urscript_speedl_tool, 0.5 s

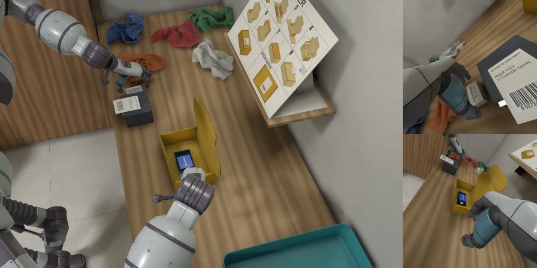R -31 1085 620, 0 100 0, 9 0 100, 56, tips 22 20 153, 30 96 155, 6 97 154. L -295 1191 1223, -7 98 18, -93 0 -36, 94, tips 21 -1 153, 30 -115 155, 5 -115 155. Base. Camera 1239, 0 78 63, 100 0 0

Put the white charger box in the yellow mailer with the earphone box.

speedl(in_tool([0.000, 0.000, 0.000, 0.00, 0.00, 0.00]), a=5) # right
rq_move(134) # right
set_thumb([0.000, 0.000, 0.000]) # right
set_index([0.000, 0.000, 0.000]) # right
set_middle([0.000, 0.000, 0.000]) # right
speedl(in_tool([0.008, 0.001, 0.041, 0.00, 0.00, 0.00]), a=5) # left
rq_move(54) # left
set_thumb([0.000, 0.000, 0.000]) # left
set_index([0.000, 0.000, 0.000]) # left
set_middle([0.000, 0.000, 0.000]) # left
set_base([0.000, 0.000, 0.000])
